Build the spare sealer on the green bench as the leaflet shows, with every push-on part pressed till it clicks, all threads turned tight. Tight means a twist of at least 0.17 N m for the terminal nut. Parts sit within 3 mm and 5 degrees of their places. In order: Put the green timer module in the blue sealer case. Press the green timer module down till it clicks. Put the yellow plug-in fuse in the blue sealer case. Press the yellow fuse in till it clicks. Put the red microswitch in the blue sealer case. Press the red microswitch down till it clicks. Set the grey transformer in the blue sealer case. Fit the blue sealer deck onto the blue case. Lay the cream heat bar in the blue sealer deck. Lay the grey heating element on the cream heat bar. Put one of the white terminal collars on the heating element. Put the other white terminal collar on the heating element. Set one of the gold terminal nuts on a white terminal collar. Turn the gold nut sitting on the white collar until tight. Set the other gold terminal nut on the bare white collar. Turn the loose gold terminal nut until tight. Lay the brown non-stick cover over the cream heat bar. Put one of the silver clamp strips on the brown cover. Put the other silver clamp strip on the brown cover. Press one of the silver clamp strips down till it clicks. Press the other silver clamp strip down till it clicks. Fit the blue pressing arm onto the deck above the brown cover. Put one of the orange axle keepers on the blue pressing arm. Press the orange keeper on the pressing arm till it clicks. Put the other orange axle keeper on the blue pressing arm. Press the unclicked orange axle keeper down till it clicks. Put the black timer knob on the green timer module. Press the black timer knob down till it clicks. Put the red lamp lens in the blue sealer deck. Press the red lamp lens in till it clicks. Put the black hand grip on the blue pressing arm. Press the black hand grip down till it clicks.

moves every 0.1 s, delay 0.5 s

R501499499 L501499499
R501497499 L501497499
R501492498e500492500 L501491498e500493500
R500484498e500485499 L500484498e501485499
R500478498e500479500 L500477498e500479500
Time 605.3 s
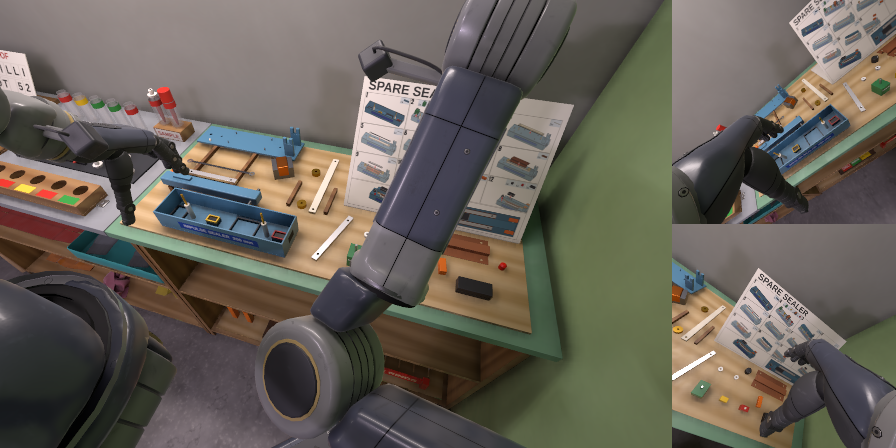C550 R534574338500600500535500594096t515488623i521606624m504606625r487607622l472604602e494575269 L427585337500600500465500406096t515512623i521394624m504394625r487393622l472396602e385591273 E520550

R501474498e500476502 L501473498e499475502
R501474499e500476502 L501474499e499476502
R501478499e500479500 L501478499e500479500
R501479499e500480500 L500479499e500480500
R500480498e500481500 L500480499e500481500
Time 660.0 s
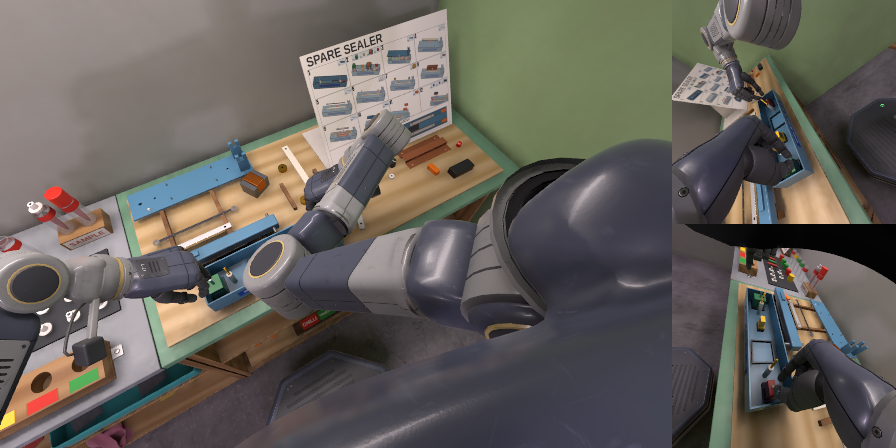C560 R490648338500598481400500502000t515536624i516557626m506543574r490540566l479539559e479601288 L434637291500600500414500449000t515462624i516444626m507457574r490460566l478461560e389606209 E470560

R499492516505489502500e505491514
R500496507502495501500
hold
hold
hold
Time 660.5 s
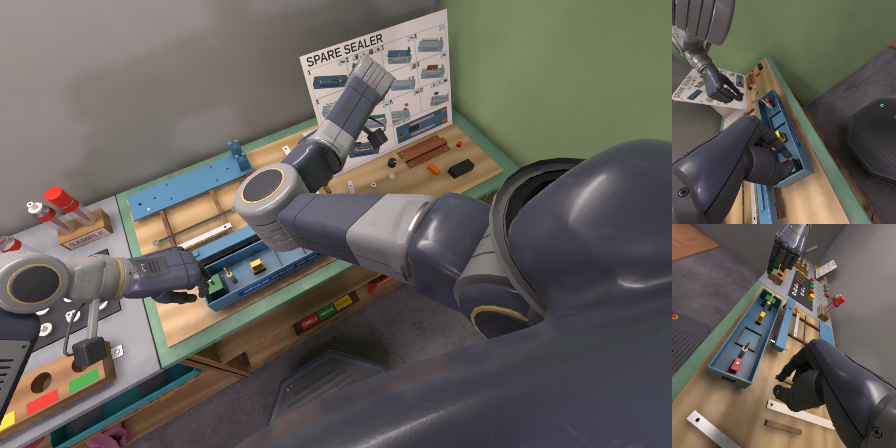C560 R488639357501600496408499460000t515536624i516557626m506543574r490540566l479539559e479586306 L434637291500600500414500449000t515462624i516444626m507457574r490460566l478461560e389606209 E470560

hold
R500500498
R500501498
hold
hold
hold
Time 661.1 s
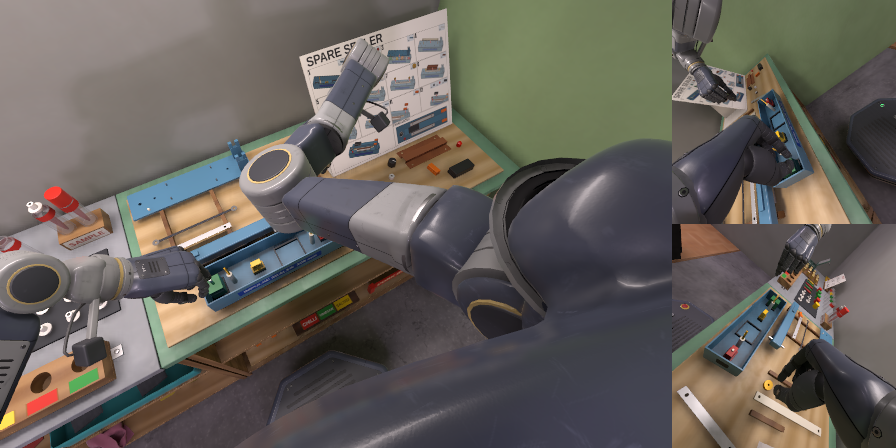C560 R487637362500600500413500450000t515536624i516557626m506543574r490540566l479539559e480584310 L434637291500600500414500449000t515462624i516444626m507457574r490460566l478461560e389606209 E470560

B500499503
B499496514
B498490530
B498485545
B498481557
B497479564
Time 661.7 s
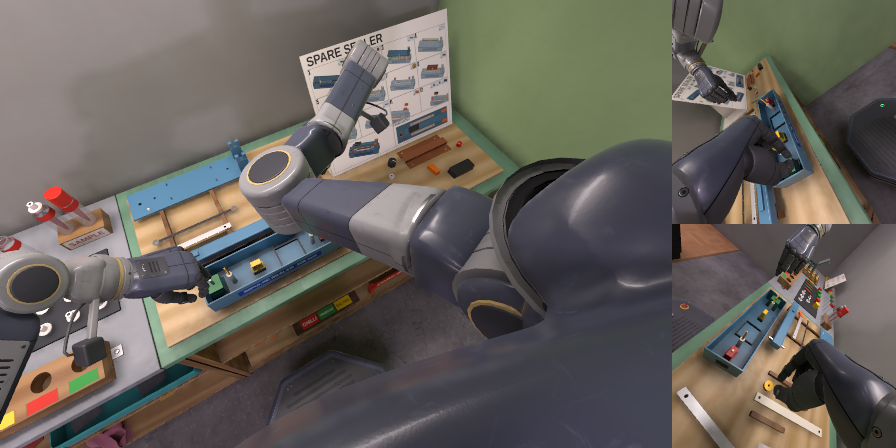C560 R487637361500600500413500450000t515536624i516557626m506543574r490540566l479539559e480584309 L434637291500600500414500449000t515462624i516444626m507457574r490460566l478461560e389606209 E470560

B497478567
B497479565
B498481560
B498484550
B498489537
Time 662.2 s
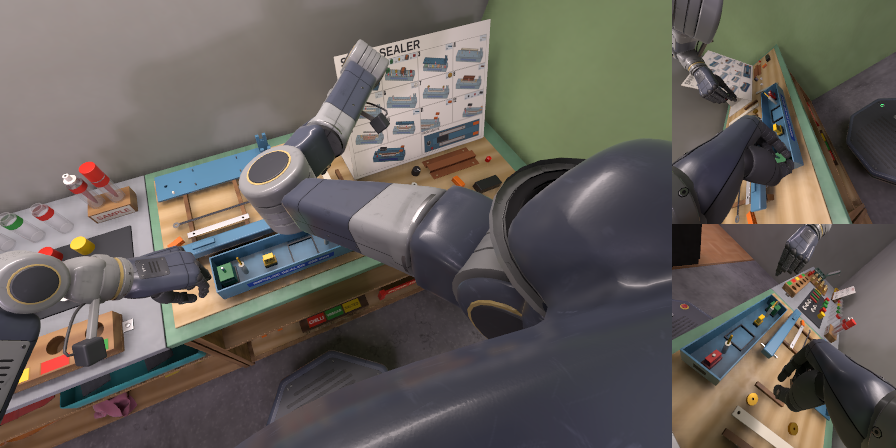C560 R487637361500600500413500450000t515536624i516557626m506543574r490540566l479539559e481584310 L434637291500600500414500449000t515462624i516444626m507457574r490460566l478461560e388606212 E470560

B499494520
hold
hold
hold
hold
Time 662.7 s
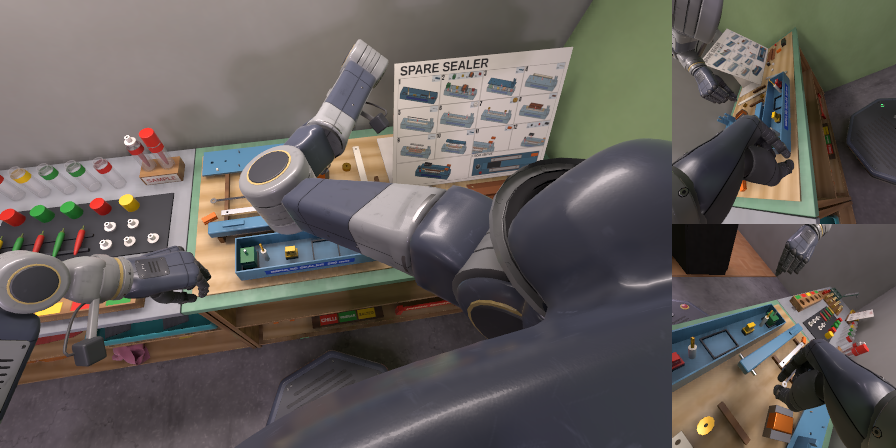C560 R487637362500600500413500450000t515536624i516557626m506543574r490540566l479539559e480584310 L434637291500600500414500449000t515462624i516444626m507457574r490460566l478461560e388606211 E470560

hold
hold
Rt500496501i500506501m500500503
Rt499482503i500515503m499503519
Rt500469503i503534502m498524542
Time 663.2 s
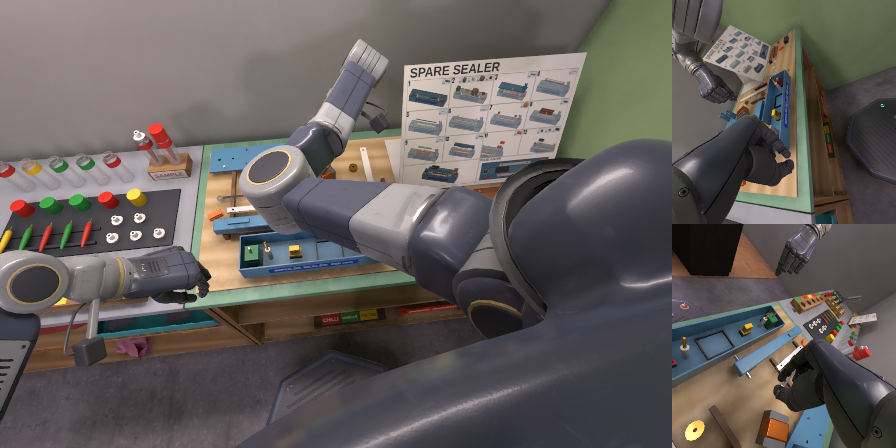C560 R487637361500600500413500450000t515536624i516557626m506543574r490540566l479539559e480584309 L434637291500600500414500449000t515462624i516444626m507457574r490460566l478461560e389606209 E470560

Rt500458499i504539499m499547547
Rt501468496i505530496m501559531
Rt501480496i506517496m502544511
Ri504508498m502520500
Rt500497499m501507499
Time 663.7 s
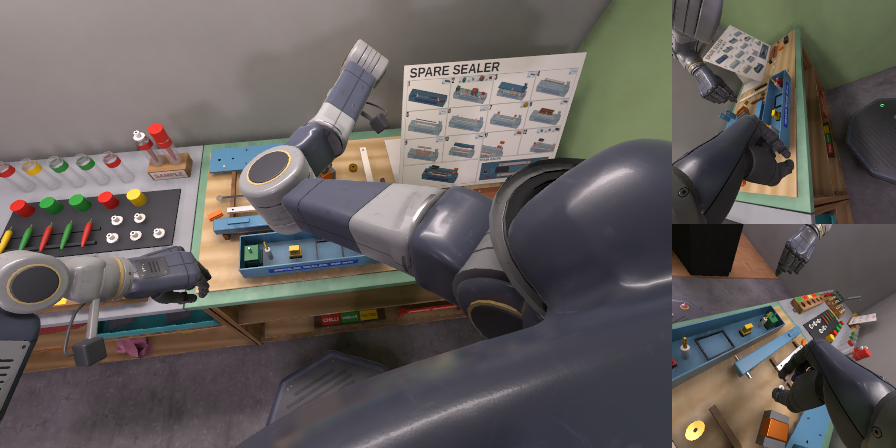C560 R487637361500600500413500450013t514527626i516567628m506543585r490540566l479539559e480584309 L434637291500600500414500449000t515462624i516444626m507457574r490460566l478461560e389606209 E470560

hold
R501501501t500503501i500493501m500496500
R501509511500498500500t500512501i500488501m500487500
R502519523500496500500t500516501i500488500
R503526532500495500500t500511500i500493500m500494500
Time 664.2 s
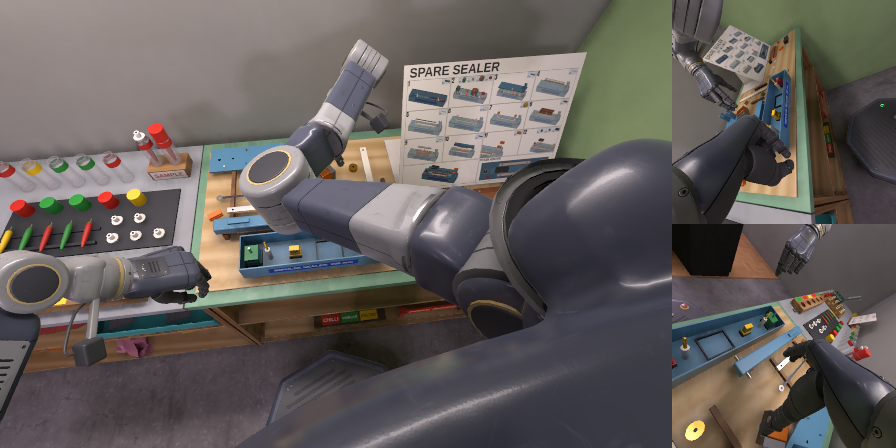C560 R487637361500600500413500450096t515488623i523605624m506604625r490540566l479539559e480584310 L434637291500600500414500449000t515462624i516444626m507457574r490460566l478461560e389606209 E470560

R503529536500494500500t500504500m500498500
R502526532501495501500t500502500i500499500
R502520524501496501500t500508500i500496500m500496500r500500499
R501510513t500502500i500498500m500497500r499500500
Rt500503500i500498500m500497500
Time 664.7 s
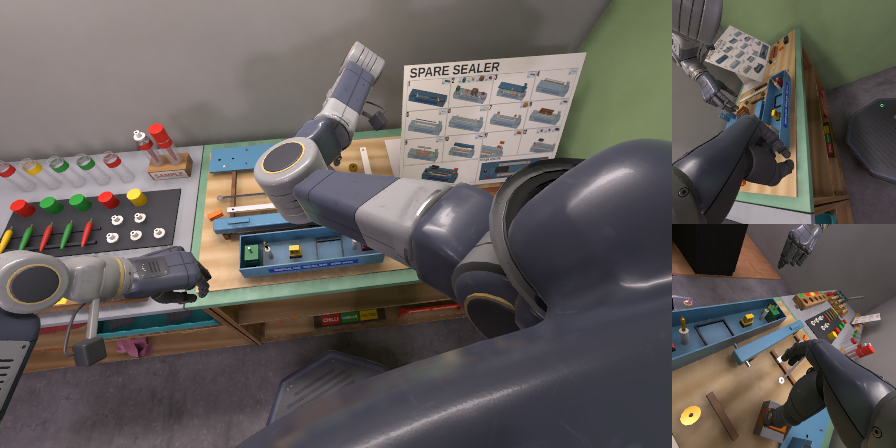C560 R487643369500600499415500447077t515501625i523593625m507594625r490540566l479539559e484585314 L434637291500600500414500449000t515462624i516444626m507457574r490460566l478461560e389606209 E470560

R500499499t500497500m500498500r500500501
hold
R500501499
R500507499500499500500
R500513499
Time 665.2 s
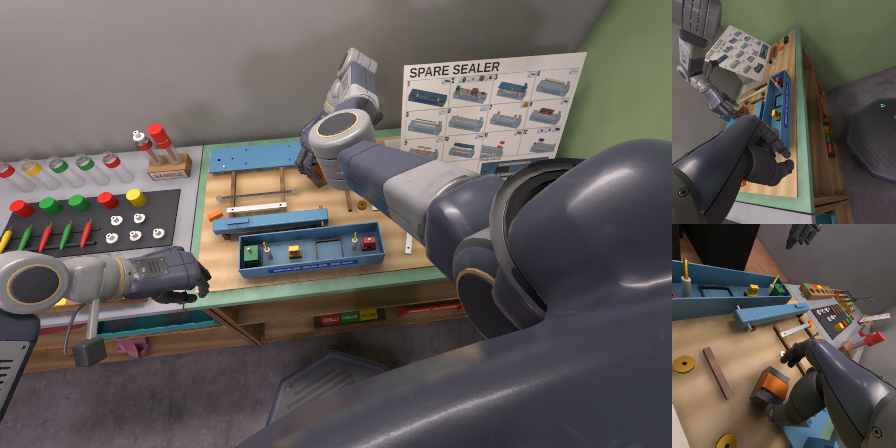C560 R488654381500600499419500441068t515507624i523589625m506591625r490540565l479539559e501585328 L434637291500600500414500449000t515462624i516444626m507457574r490460566l478461560e389606209 E470560

R500513499
R501509499
R501504499
R500501499
hold
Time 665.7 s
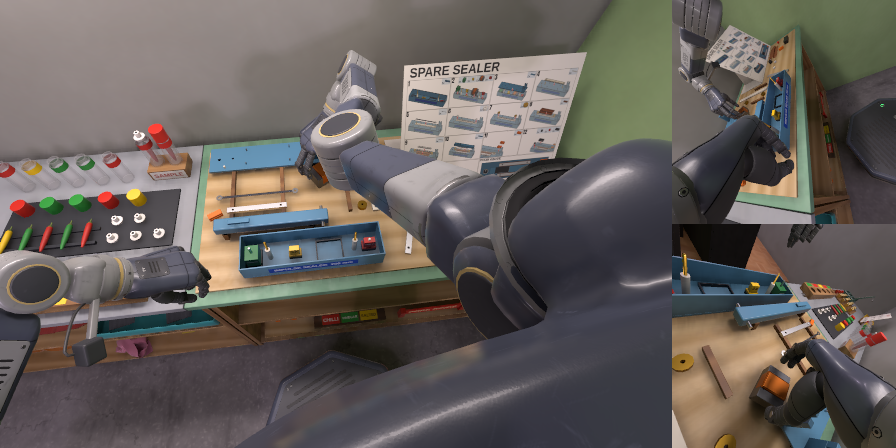C560 R488656382500600500420500440069t515505624i523589625m506589625r490540566l479539559e502585328 L434637291500600500414500449000t515462624i516444626m507457574r490460566l478461560e389606209 E470560

hold
hold
hold
hold
R501498498
hold
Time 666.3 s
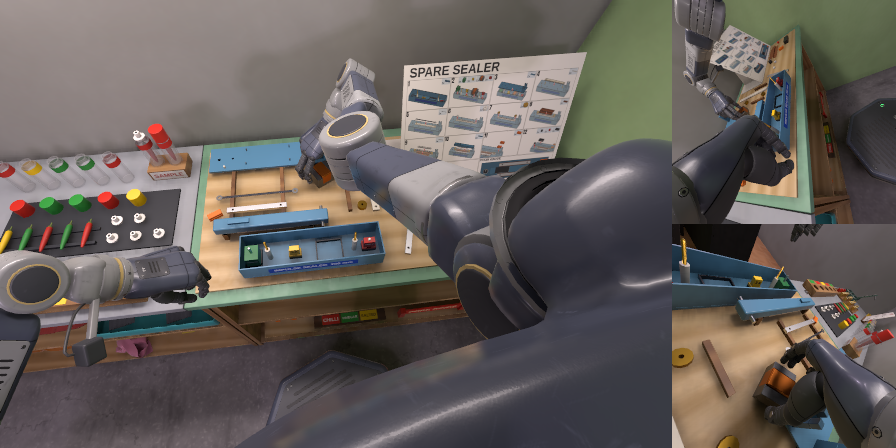C560 R487660382500600500420500440069t515505624i523589625m506589625r490540566l479539559e505587329 L434637291500600500414500449000t515462624i516444626m507457574r490460566l478461560e389606209 E470560

R501499499
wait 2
Rt500505500i500495500m500495500
hold
Ri500495500m500495500
Rt500504500i500495500m500495500
Rt500504500i500495500m500495500
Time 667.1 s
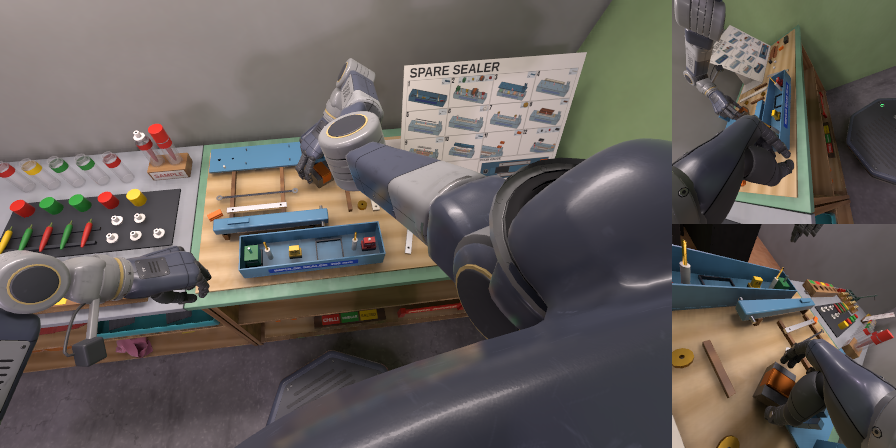C560 R487660382500600500420500440069t515505624i523589625m506589625r490540566l479539559e505587329 L434637291500600500414500449000t515462624i516444626m507457574r490460566l478461560e389606209 E470560

Rt500504500i500495500m500495500
Rt500499500i500495500m500495500
Rt499500500i501500500m500499500
Rt500511499i500496500m500496499r500500499l500500499
Rt501523497i499491499m500492498r500500497l500500497
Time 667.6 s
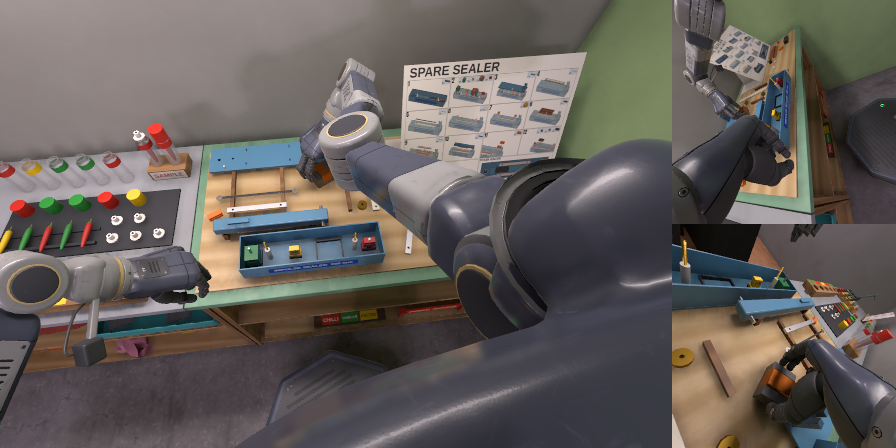C560 R487660382500600500420500440057t515510624i523582625m506583625r490540566l479539559e505587329 L434637291500600500414500449000t515462624i516444626m507457574r490460566l478461560e389606209 E470560

Rt502531494i499486498m499487497l501500497
Rr500500497
R500495498t503530493i499484497m499485496r500500497l501501498
R500486498l501500498
R500476499r500500497l500500498
R500469498m500485496r500500497l500500498e486486497
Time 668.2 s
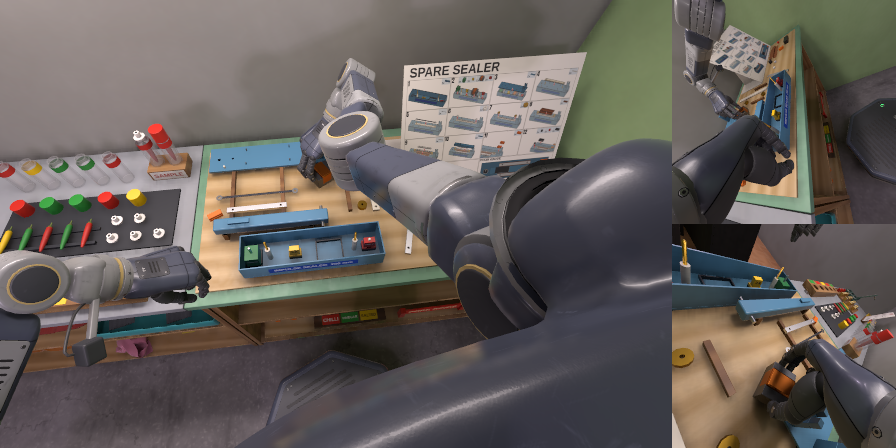C560 R488660382500600500420500440051t515513624i524579625m507579625r490540564l478539558e505587329 L434637291500600500414500449000t515462624i516444626m507457574r490460566l478461560e389606209 E470560

R501465493501501500500
R502464481500504500500r500501497l500501498
R503471468500508500500
R504485456500512500500
R506494449500513500500r499501499l500501499e467508459
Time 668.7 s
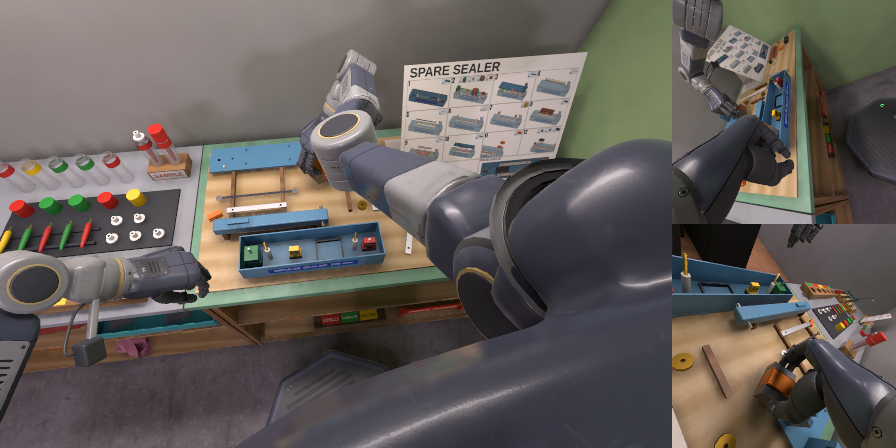C560 R488653381500600500420500440050t516514624i524579625m506579625r490540560l479540555e502586328 L434637291500600500414500449000t515462624i516444626m507457574r490460566l478461560e389606209 E470560

R507497447500514500500e468494462
R508498447499515499500e469480466
R507499447499515499500r500501499l500501499e472472469
R507499446499514500500e476471470
R507500446499514500500e481479468
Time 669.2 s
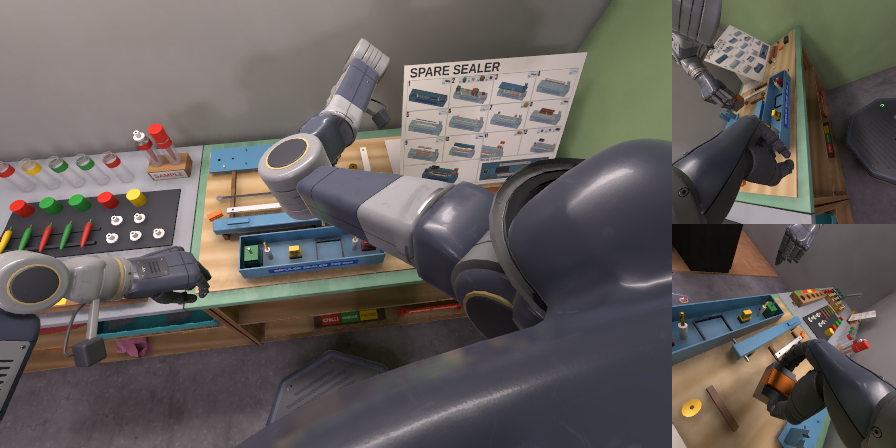C560 R489641366499600501412500452050t516514624i524579625m506579625r491541557l479541552e485585315 L434637291500600500414500449000t515462624i516444626m507457574r490460566l478461560e389606209 E470560

R506504453499512499500e488492469
R505513469499508499500e495502480
R503517485500504500500e500506492
R502510495500502500500e501504498
hold
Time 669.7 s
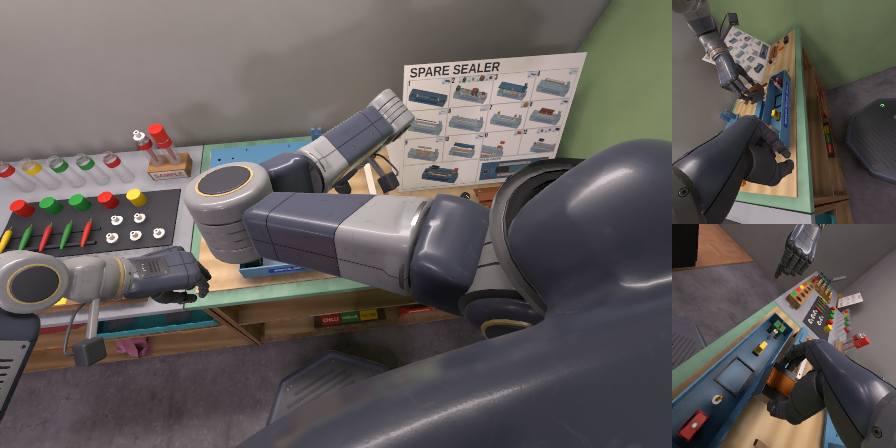C560 R492641337499600501403499477050t516514624i524579625m506579625r490542556l478542551e469576295 L434637291500600500414500449000t515462624i516444626m507457574r490460566l478461560e389606209 E470560

R501498500
hold
R501500499
R501507500500499500500
R501513501500498499500
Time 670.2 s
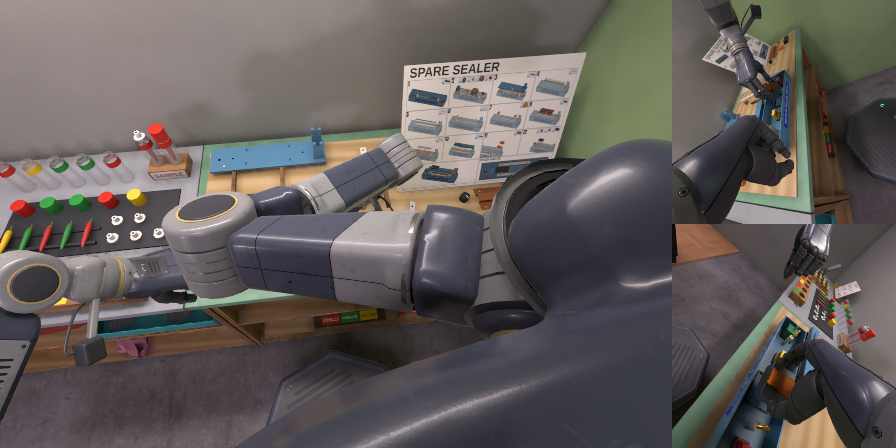C560 R493647326500600500401500488050t516514624i524579625m506579625r490542556l478542551e466575286 L434637291500600500414500449000t515462624i516444626m507457574r490460566l478461560e389606209 E470560

R500514501500498499500
R500512500e503505503
R501508499e502502504
R501504499
hold
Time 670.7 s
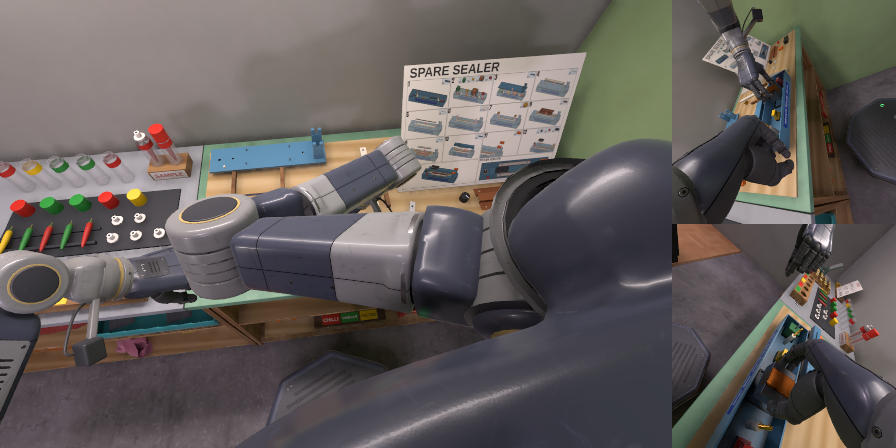C560 R493650326501600500401501487050t516514624i524579625m506579625r490542556l478542551e466576286 L434637291500600500414500449000t515462624i516444626m507457574r490460566l478461560e389606209 E470560

hold
R501501500
R501503500
hold
R501499499
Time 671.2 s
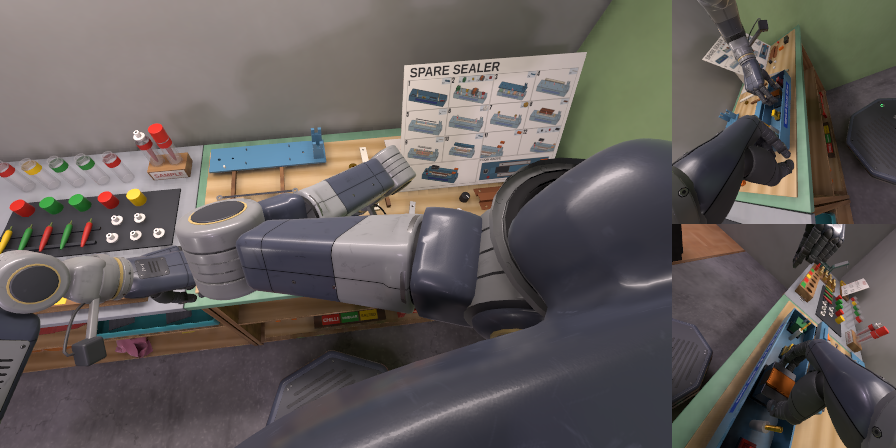C560 R493656326501600500401501486050t516514624i524579625m506579625r490542556l478542551e467579286 L434637291500600500414500449000t515462624i516444626m507457574r490460566l478461560e389606209 E470560

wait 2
R501500499t501523496i499488498m500489497
Rt500508499i499496499m500496499
R501499500t500499500i500501500m500501500
Rt500498500i500502500m500502500
Rt500497500i500503500m500503500
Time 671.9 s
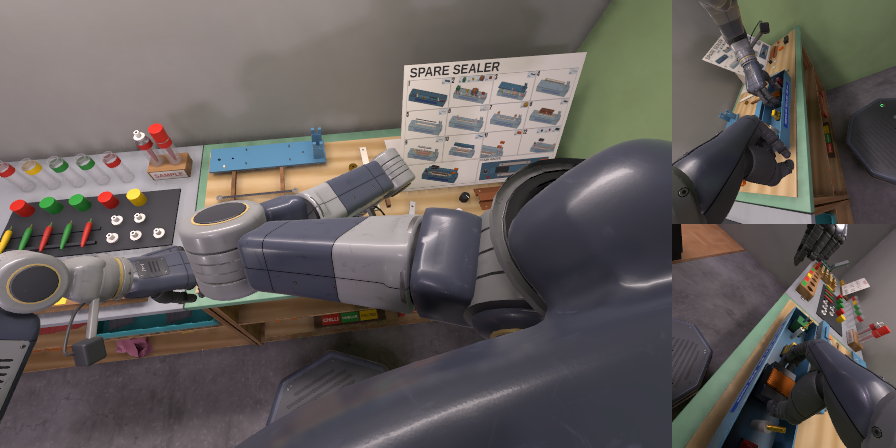C560 R493657326501600500401501486050t516514624i524579625m506579625r490542556l478542551e467580286 L434637291500600500414500449000t515462624i516444626m507457574r490460566l478461560e389606209 E470560

R501499499t500497500i500504500m500504500
Rt500495500i500505500m500505500r500500503l501498502
Rt499497500i500503500m500503500r500499504l500499503
Rt499499500r500498507l500499504
Rt499501500l500499503
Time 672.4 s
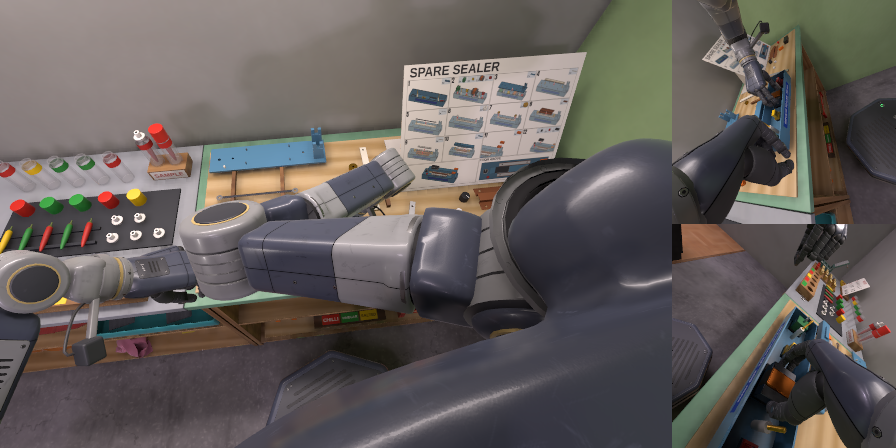C560 R493657326501600500401501486055t516511624i524581625m507581625r490542556l478542551e467580287 L434637291500600500414500449000t515462624i516444626m507457574r490460566l478461560e389606209 E470560

Rr500500504l501497504
Rr500500502l501498503
R501498500r500500502l501499504
R501488500r500500502l500500502
R501478499
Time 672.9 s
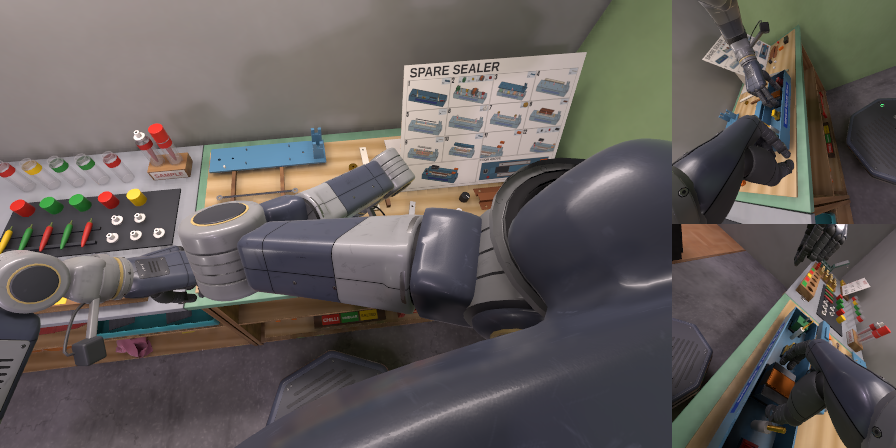C560 R493657326501600500401501486063t515507624i524585625m507585625r490541561l478541554e467580286 L434637291500600500414500449000t515462624i516444626m507457574r490460566l478461560e389606209 E470560

R501473499r500500501e496486500
R501471500e496484501
R505465502500502500500e497481505
R512462505499506500500e498471515
R528474515499515500500e507478534
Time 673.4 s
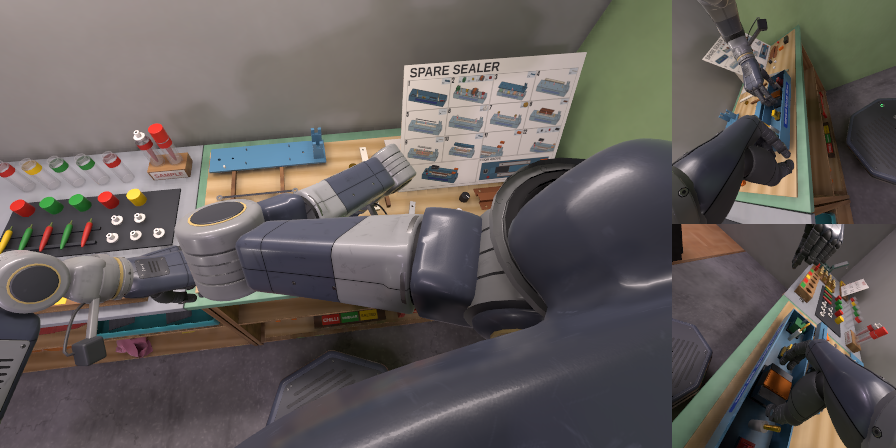C560 R493654326501600500401501486062t515508624i524585625m507585625r490541565l479538559e467579286 L434637291500600500414500449000t515462624i516444626m507457574r490460566l478461560e389606209 E470560

R544489524500523500500e517493547
R553498528500527500500e524501552
R554500528500528500500e528503549
R553501528501529500500e532502545
R552500527501529500500e534499541
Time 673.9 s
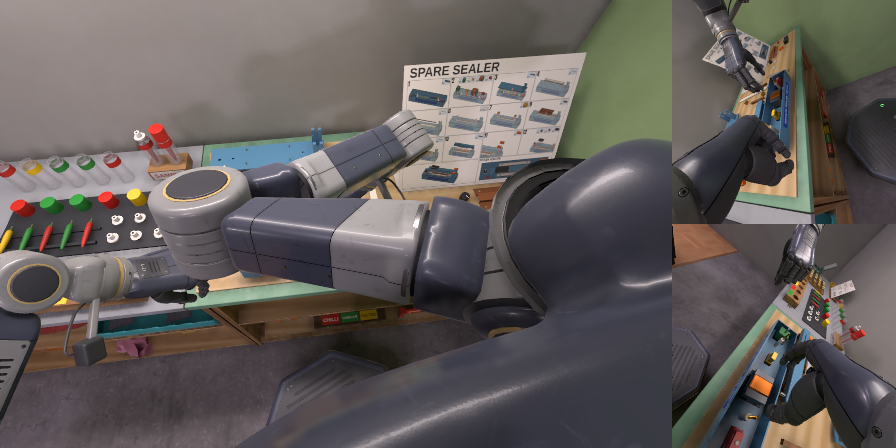C560 R497636328501600500400501493062t515508624i524585625m507585625r490540566l478538559e465569289 L434637291500600500414500449000t515462624i516444626m507457574r490460566l478461560e389606210 E470560

R551499527501528500500e534497536
R550500527500527500500e532498530
R549502526500526500500e531496526
R545503524501525499500e528496520
R536503519501520499500e519498513
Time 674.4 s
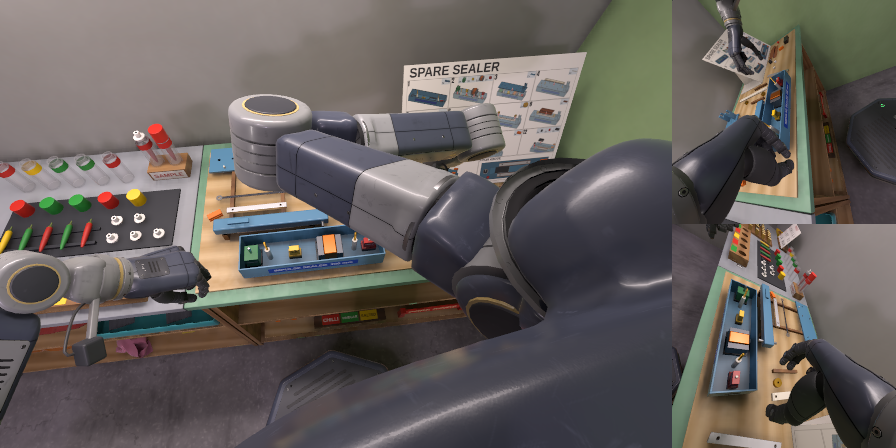C560 R524635343500600499410501544062t515508624i524585625m507585625r490540566l478538559e478567315 L434637291500600500414500449000t515462624i516444626m507457574r490460566l478461560e389606209 E470560

R525503514501514499500e514500508
R513502507501508500500
hold
hold
hold
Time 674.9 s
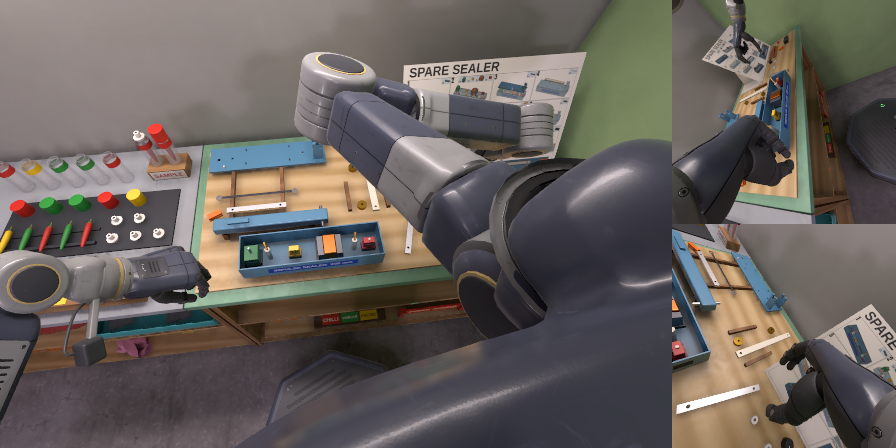C560 R550636358500600500442500581062t515508624i524585625m507585625r490540566l478538559e496566331 L433637291500600500414500449000t515462624i516444626m507457574r490460566l478461560e389606209 E470560

R500500499
hold
hold
R500500499
hold
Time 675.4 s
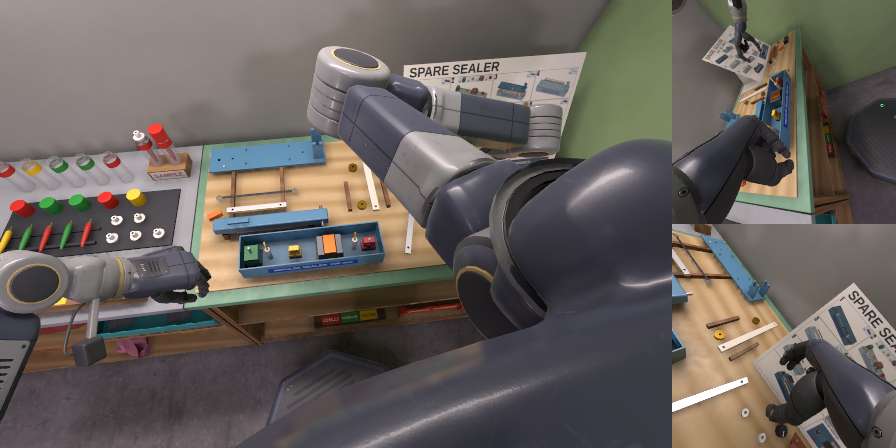C560 R555637361500600500450500587062t515508624i524585625m507585625r490540566l478538559e501565334 L434637291500600500414500449000t515462624i516444626m507457574r490460566l478461560e389606209 E470560

R500500499
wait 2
B500501496
B501505484
B502510468
B504515454
B505518443
B505521435
B505521432
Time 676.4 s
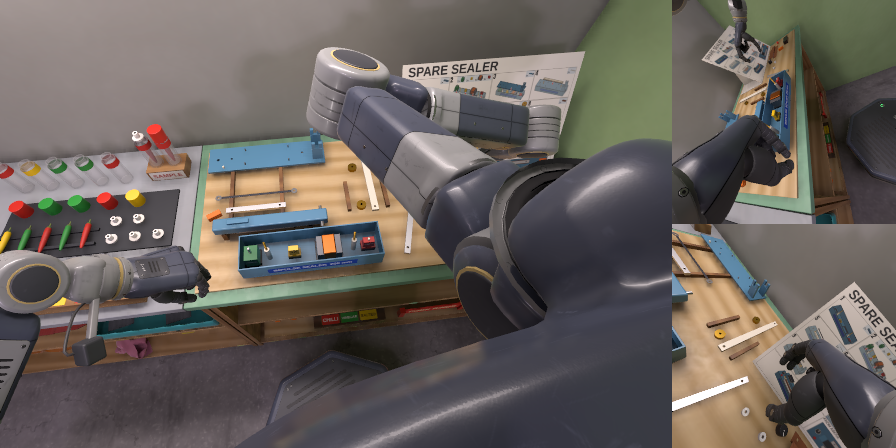C560 R555637361500600500450500587062t515508624i524585625m507585625r490540566l478538559e500566334 L433637291500600500414500449000t515462624i516444626m507457574r490460566l478461560e389606209 E470560

B505520434
B505518441
B504515451
B502511465
B501506481
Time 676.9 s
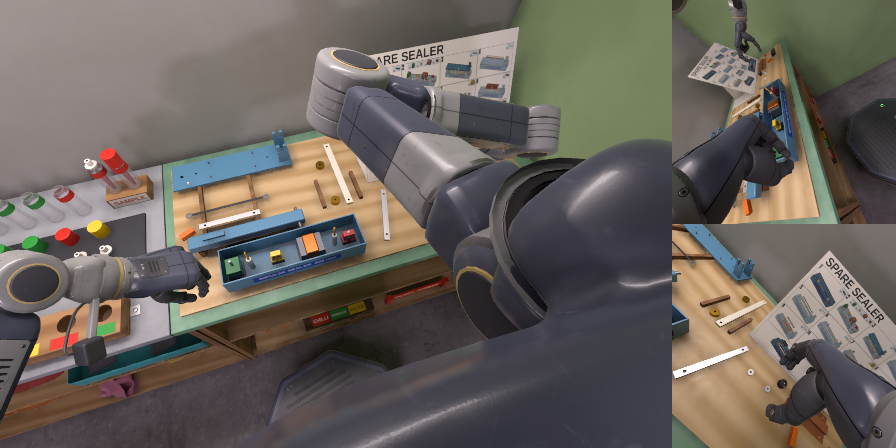C560 R555637361500600500450500587062t515508624i524585625m507585625r490540566l478538559e499566334 L434637291500600500414500449000t515462624i516444626m507457574r490460566l478461560e391606207 E470560

hold
hold
hold
hold
hold
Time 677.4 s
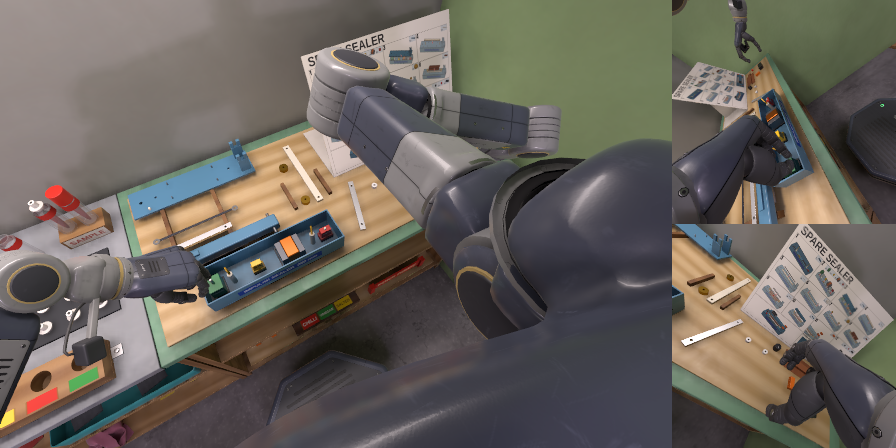C560 R555637361500600500450500587062t515508624i524585625m507585625r490540566l478538559e501566334 L434637291500600500414500449000t515462624i516444626m507457574r490460566l478461560e390606209 E470560

hold
Lt500502501i500497501m500500501
Lt500512503i500485503m499499512
Lt500528503i502469502m498487534
Lt501536501i503460499m499456548
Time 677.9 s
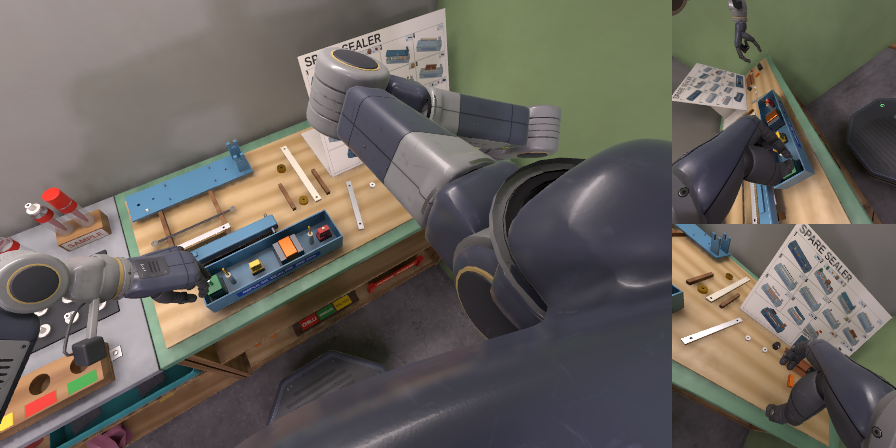C560 R555637361500600500450500587062t515508624i524585625m507585625r490540566l478538559e500566334 L433637291500600500414500449000t515462624i516444626m507457574r490460566l478461560e389606209 E470560

Lt501536497i505465495m500442538
Lt500525496i506480496m502449517
Lt500516497i505491498m501478502
Lm501490499
hold
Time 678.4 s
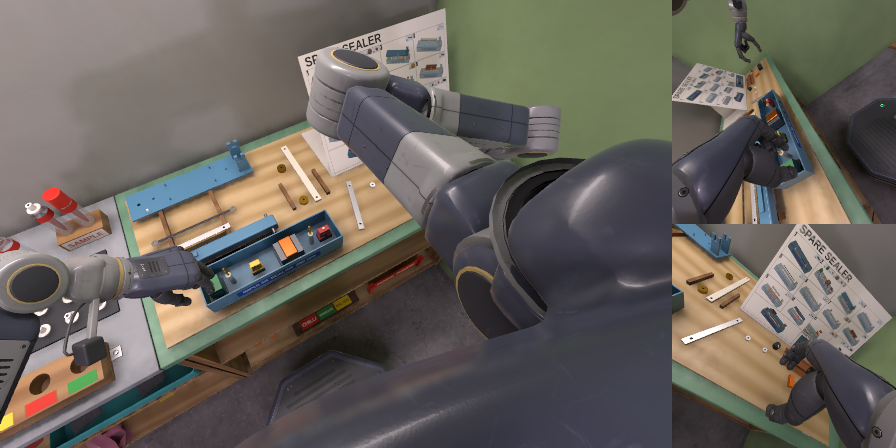C560 R555637361500600500450500587062t515508624i524585625m507585625r490540566l478538559e500566334 L434637291500600500414500449026t515479627i517423629m505452597r490460566l478461560e389606209 E470560

hold
L496499512500493500500t500497501i500502501m500502500
L491497527500485500500
L486496540500479500500
L482497549500474500500
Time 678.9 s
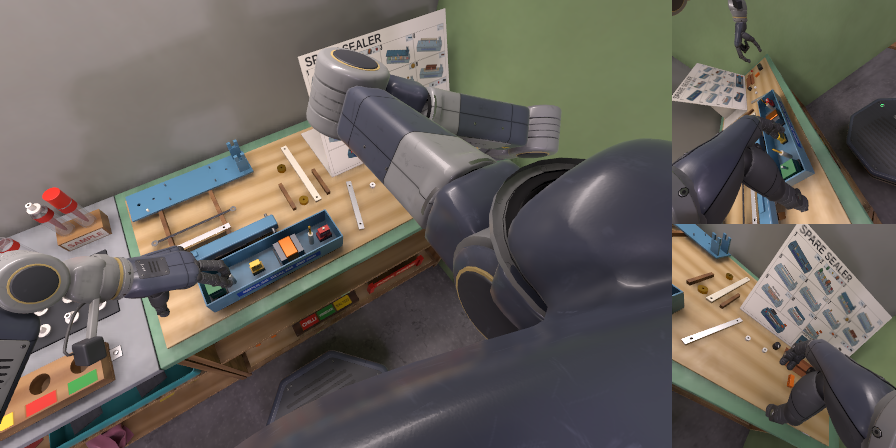C560 R555637361500600500450500587062t515508624i524585625m507585625r490540566l478538559e500566334 L434637291500600500414500449096t515512623i524395624m506396625r490460566l478461560e389606209 E470560

L481497553500472500500e496494533
L481497554501471501500e497491535
L481497555501470501500e500491537
L481498555501470500500e504491540
L481502554501471500500e507491540
